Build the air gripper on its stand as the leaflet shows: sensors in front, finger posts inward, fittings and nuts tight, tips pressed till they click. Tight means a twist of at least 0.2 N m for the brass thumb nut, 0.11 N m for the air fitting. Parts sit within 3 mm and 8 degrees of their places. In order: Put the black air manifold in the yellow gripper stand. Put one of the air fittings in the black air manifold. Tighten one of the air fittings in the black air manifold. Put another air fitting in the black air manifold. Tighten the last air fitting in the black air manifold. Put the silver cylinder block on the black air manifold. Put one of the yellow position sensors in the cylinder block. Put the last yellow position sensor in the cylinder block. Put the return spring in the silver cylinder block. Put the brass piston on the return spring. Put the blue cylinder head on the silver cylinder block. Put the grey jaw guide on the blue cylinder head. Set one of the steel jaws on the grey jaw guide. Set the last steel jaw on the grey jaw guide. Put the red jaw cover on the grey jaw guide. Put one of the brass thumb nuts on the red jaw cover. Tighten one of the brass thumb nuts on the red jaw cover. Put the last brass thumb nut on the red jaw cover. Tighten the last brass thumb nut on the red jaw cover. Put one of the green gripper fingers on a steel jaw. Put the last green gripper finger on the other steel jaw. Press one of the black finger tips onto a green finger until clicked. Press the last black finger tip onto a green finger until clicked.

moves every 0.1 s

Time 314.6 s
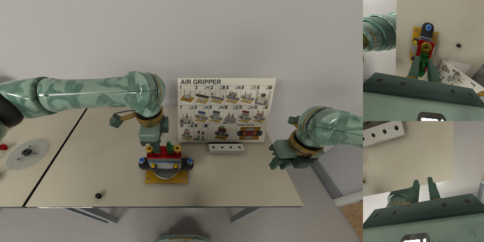C548 R581616302500600501600500500022e634544256 L480602313501600500500500600020e408548301 E500548

L500505499
L500506499
L500505499
L500503500e500507499
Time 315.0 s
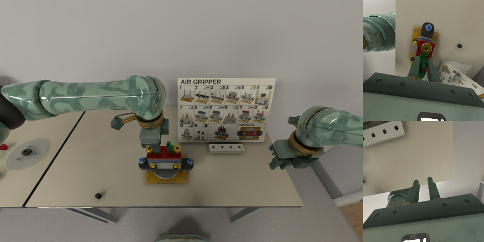C548 R581616302500600501600500500022e634544256 L480605313501600500500500600020e408549301 E500548

hold
L500500499
hold
L500500499500500500515
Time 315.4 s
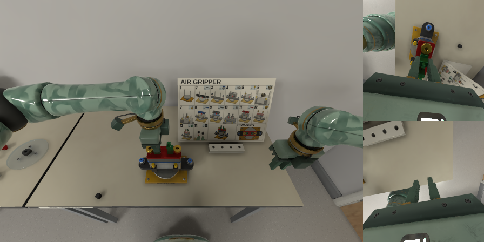C548 R581617302500600501600500500022e634544256 L480605313501600500500500600020e408551301 E500548

L500500499500500500511
hold
hold
L500498500
L499491500
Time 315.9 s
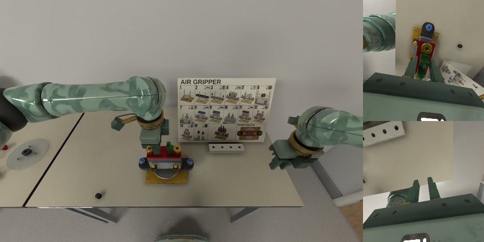C548 R581616302500600501600500500022e634544256 L481604313501600500500500600031e409550301 E500548

L499483499
L500477499
L499475503
L496479518
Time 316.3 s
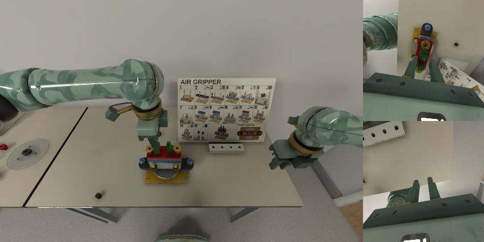C548 R581616302500600501600500500022e634544257 L480596313501600501500499600031e408544302 E500548

L492487535500500500503
L489500549
L487512558
L487524561
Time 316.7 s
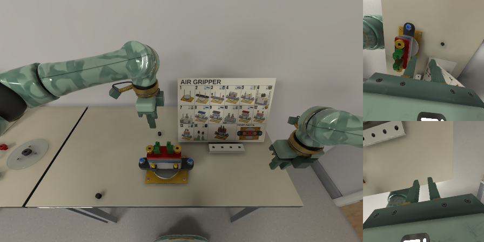C548 R581616302500600501600500500022e634544257 L476596336501600500500500600034e410545302 E500548

L488532559
L491541552
L493549543
L496557530
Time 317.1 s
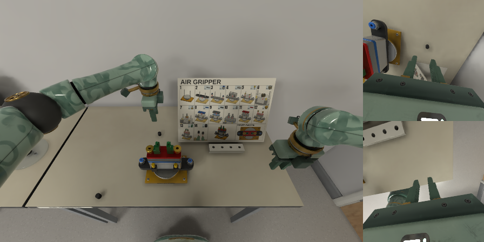C548 R581616302500600501600500500022e634544256 L472615356501600499500501600034e420556304 E500548

L499560517
L501553506
L502543500
L502529499
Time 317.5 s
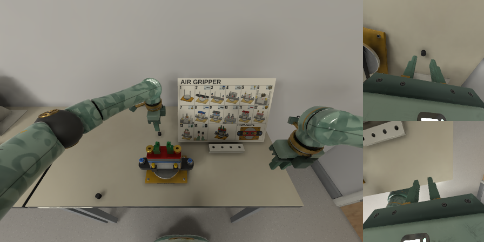C548 R581616302500600501600500500022e634544256 L473635359501600500500500600034e428567303 E500548

L501518499
L500509499
hold
hold
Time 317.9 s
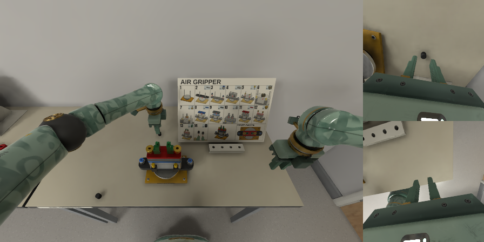C548 R581616302500600501600500500022e634544256 L473638359501600501500499600034e429570302 E500548

hold
L500506500
L500512500
L501517500
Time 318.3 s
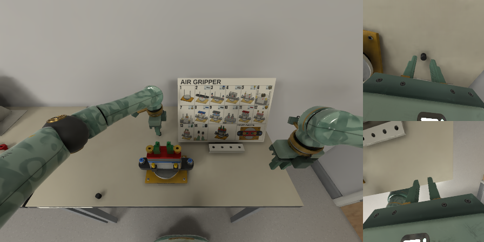C548 R581616302500600501600500500022e634544256 L473642359501600501500499600034e430571301 E500548

L500519500500500501500
L500516499
L500509499
L500504500
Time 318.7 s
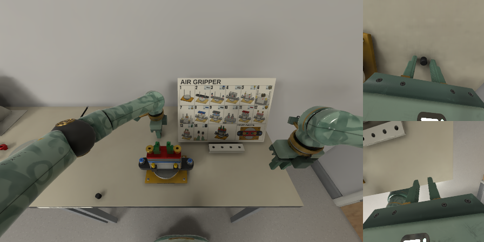C548 R581616302500600501600500500022e634544256 L473648359500600500500500600034e434573301 E500548

hold
hold
L500499499
L500499499500500500466
hold
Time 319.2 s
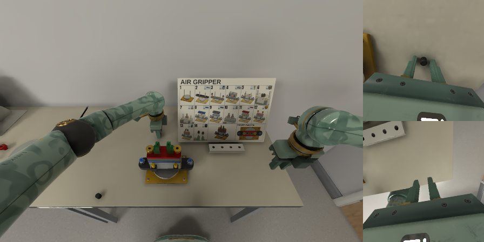C548 R581616302500600501600500500022e634544256 L473648359500600501500499600022e434574301 E500548

hold
hold
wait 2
L500494499
L500486498
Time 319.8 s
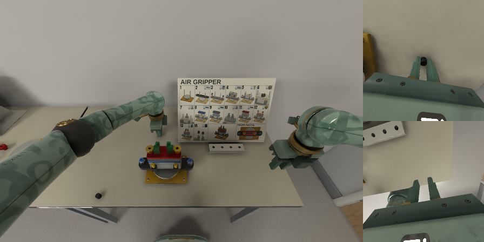C548 R581617302500600501600500500022e634544256 L473647359500600501500499600016e434573301 E500548

L501474496
L502464493
L505456489
L508453484
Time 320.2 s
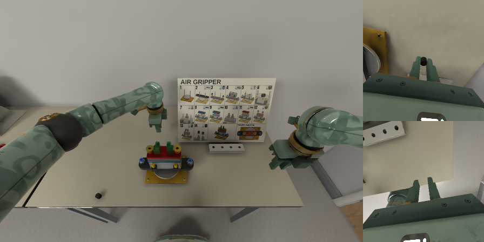C548 R581616302500600501600500500022e634544256 L474633356501600501500499600016e426568302 E500548

L509452478
L510455474
L511457472
L512459469
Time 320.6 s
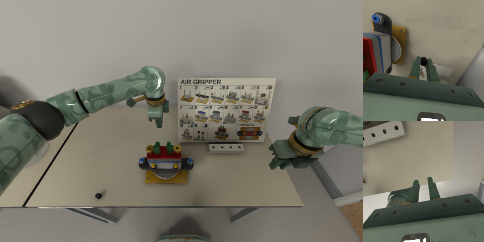C548 R581617302500600501600500500022e634544256 L478614346500600501500499600016e419559303 E500548

L513460466
L513462464
L514465462
L514468460
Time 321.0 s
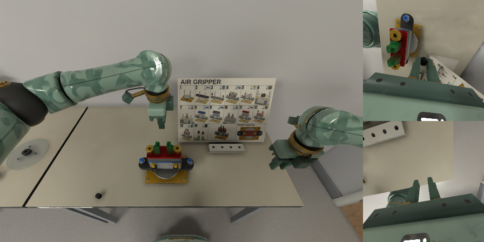C548 R581617302500600501600500500022e634544257 L483600333500600501500499600016e416548304 E500548

L514474458
L513481459
L510494468
L507506479
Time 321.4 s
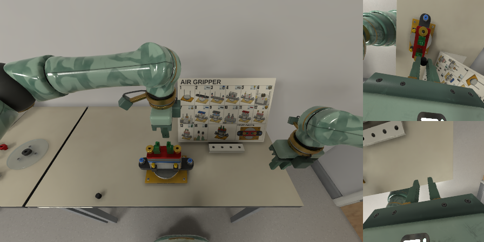C548 R581616302500600501600500500022e634544257 L489591316500600501500499600016e417540305 E500548

L504512490
L502510496
L500505499
hold
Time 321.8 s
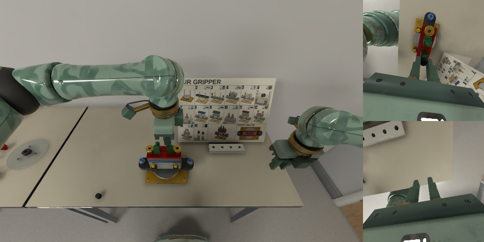C548 R581616302500600501600500500022e634544256 L490595313500600500500500600016e418543305 E500548

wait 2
L500500499
L500501499
L500503500
L500504500
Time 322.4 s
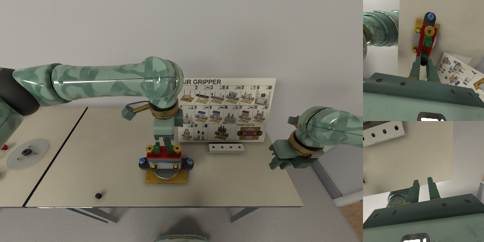C548 R581616302500600501600500500022e634544257 L490595313500600500500500600016e418543305 E500548

L500504500
L500504499
L500504499
hold
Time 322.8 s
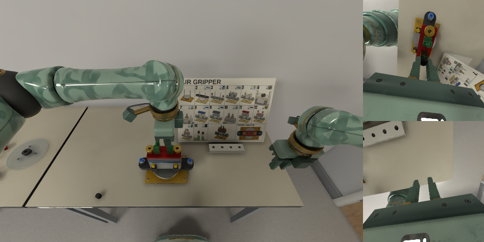C548 R581616302500600501600500500022e634544257 L490597313500600500500500600016e418544305 E500548

hold
L500499499
L500496499500500500500
L500495499
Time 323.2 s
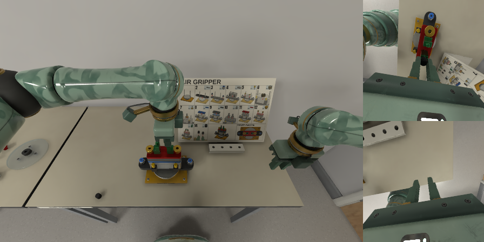C548 R581617302500600501600500500022e634544256 L490597313500600500500500600016e418544305 E500548

L500495499
hold
hold
hold
L499501500
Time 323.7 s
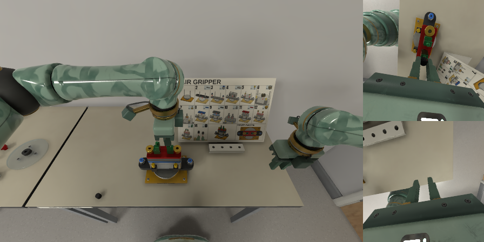C548 R581616302500600501600500500022e634544256 L490595313500600500500500600016e418543305 E500548

L499502501500500501500
L499503501
L500504501
L500504500
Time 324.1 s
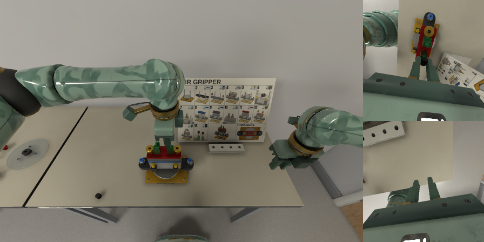C548 R581616302500600501600500500022e634544256 L490597313499600500500500600016e418543305 E500548

L500503499
L499502499
hold
hold
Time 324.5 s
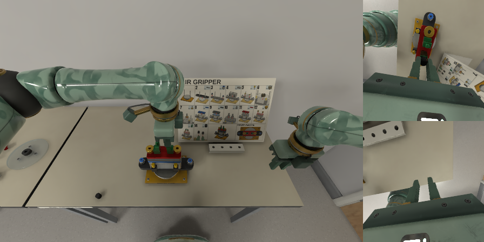C548 R581616302500600501600500500022e634544257 L490597313499600500500500600016e418544305 E500548

hold
L500501499
L500502499
L500504499
L500506500
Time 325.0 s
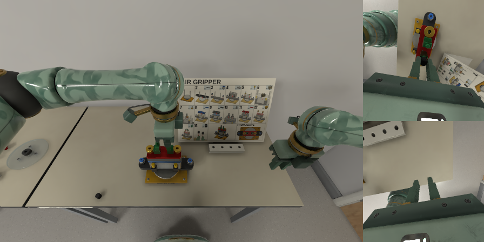C548 R581616302500600501600500500022e634544257 L490598313499600500500500600016e418544305 E500548

L500507500
L500508500
L500508499
L500507499
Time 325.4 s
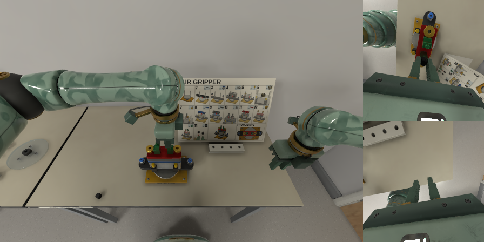C548 R581617302500600501600500500022e634544257 L490599313499600501500499600016e418546305 E500548

hold
hold
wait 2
L499503500
L499501500
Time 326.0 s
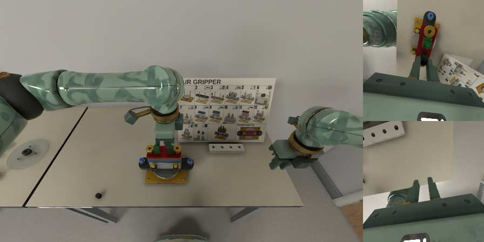C548 R581617302500600501600500500022e634544257 L490599313499600501500499600016e418546305 E500548

L500500500
hold
hold
hold
L499500499500500500515
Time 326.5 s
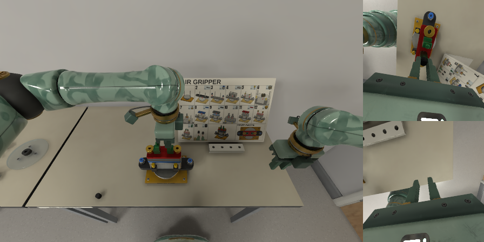C548 R581616302500600501600500500022e634544257 L490599313499600500500500600016e418545305 E500548

L499500499500500500511
hold
hold
L501499500
L501492500
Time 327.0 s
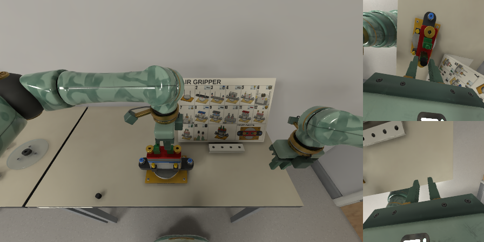C548 R581616302500600501600500500022e634544256 L490599313499600500500500600027e418545305 E500548

L499484499
L493479498
L484481498e486489496
L467490496e469498489
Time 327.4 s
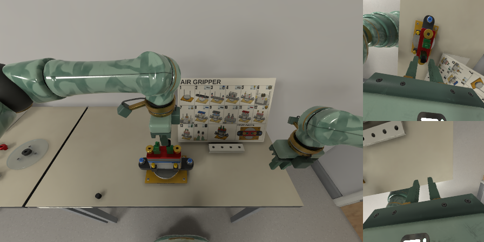C548 R581616302500600501600500500022e634545257 L488593313499600501500499600027e415540305 E500548

L451501493500500500506
L442512489
L440519487
L441524485
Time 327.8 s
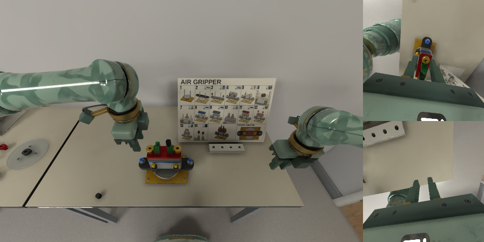C548 R581616302500600501600500500022e634544256 L464596309500600501500499600033e394544293 E500548

L443528482
L445532479499500500500
L448534478
L452537475500500500500
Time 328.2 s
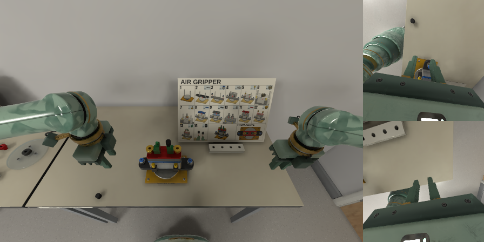C548 R581616302500600501600500500022e634544256 L441609301500600500500500600033e375551272 E500548

L457540473
L464543473
L471544474
L481540479
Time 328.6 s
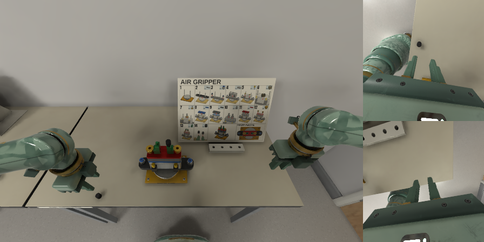C548 R581616302500600501600500500022e634544257 L427625292501600500500500600033e366553253 E500548

L490533486
L496524493
L499515498
L500507500
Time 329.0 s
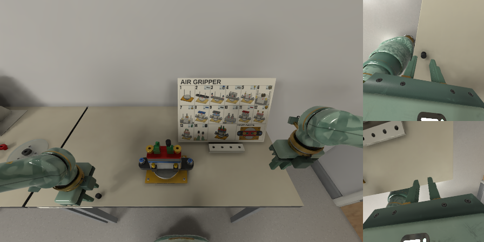C548 R581616302500600501600500500022e634544256 L423638286500600500500500600033e366556250 E500548

hold
hold
hold
L500505500
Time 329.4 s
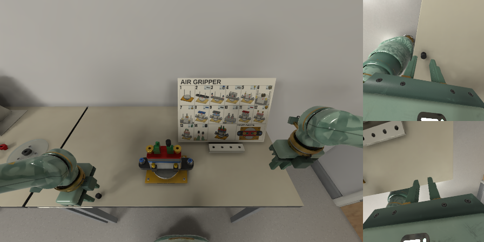C548 R581616302500600501600500500022e634544257 L423639287500600501500499600033e366556251 E500548

L500512500
L500518499
L500519499
L500515499
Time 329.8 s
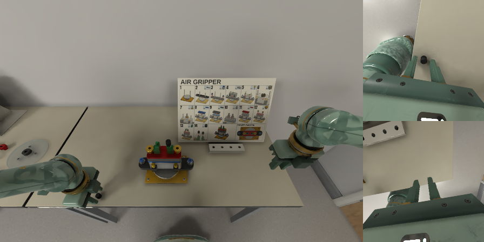C548 R581616302500600501600500500022e634544257 L423646286500600500500500600033e367559252 E500548

L500509500
hold
hold
hold
L500500500499500500467
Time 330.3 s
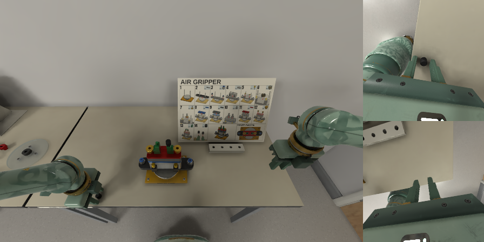C548 R581616302500600501600500500022e634544257 L423648287500600501500499600033e367561252 E500548

hold
hold
hold
hold
hold
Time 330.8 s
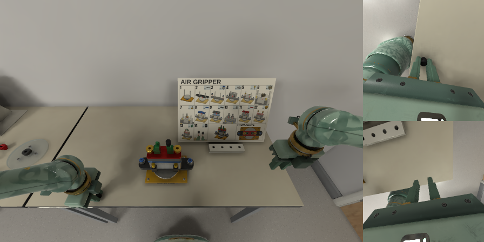C548 R581616302500600501600500500022e634544257 L423648287500600500500500600016e368561253 E500548

L500493499
L501484500
L507471504
L514462508
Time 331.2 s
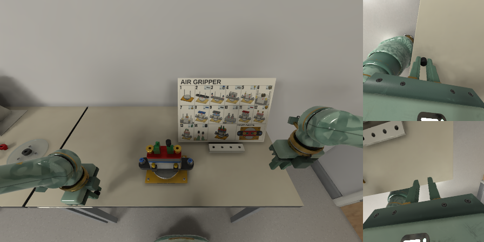C548 R581616302500600501600500500022e634544257 L424641287501600500500500600016e367558252 E500548

L522457513
L528457516
L532457518
L535458519
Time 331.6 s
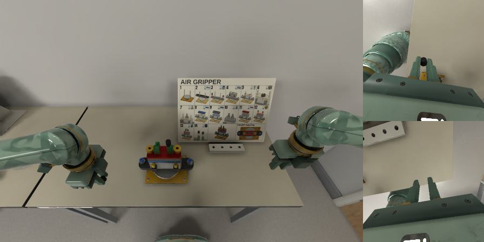C548 R581616302500600501600500500022e634544257 L437621294500600500500500600016e370557262 E500548

L537460519
L538461519
L540463519
L541464519
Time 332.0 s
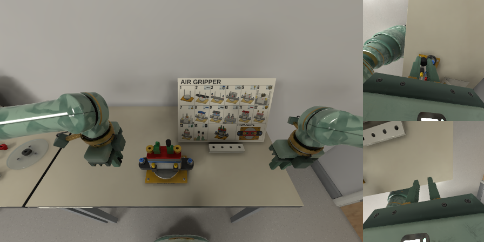C548 R581616302500600501600500500022e634544257 L451607301500600500500500600016e381552281 E500548

L542466518
L543468517
L545472517
L544478516
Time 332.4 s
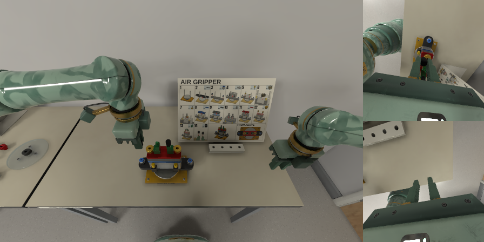C548 R581616302500600501600500500022e634544257 L469593309499600499500501600016e398543296 E500548

L535491513
L524504509
L512510504
L504510501
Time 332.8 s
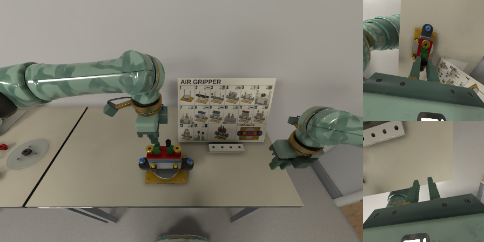C548 R581616302500600501600500500022e634544256 L480593313500600499500501600016e409542302 E500548

L500506499
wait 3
L500500500
hold
L500501499
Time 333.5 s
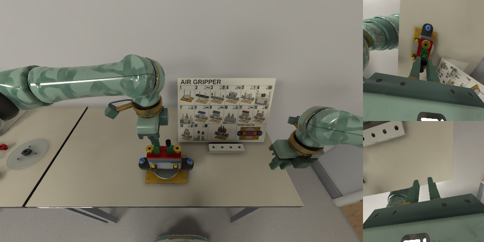C548 R581616302500600501600500500022e634544256 L480594313500600499500501600016e409543302 E500548

L499502499
L499503500
L499503501
L500504501
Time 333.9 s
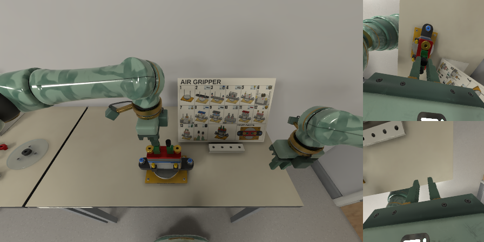C548 R581616302500600501600500500022e634544256 L480596313500600499501501600016e409544302 E500548

L500504500
L500504499
L500503499
hold
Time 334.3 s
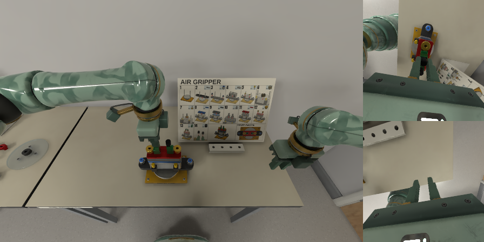C548 R581616302500600501600500500022e634544257 L480597313500600500500500600016e409545302 E500548

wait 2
L500501499
L500502499
L500504499
L500506499
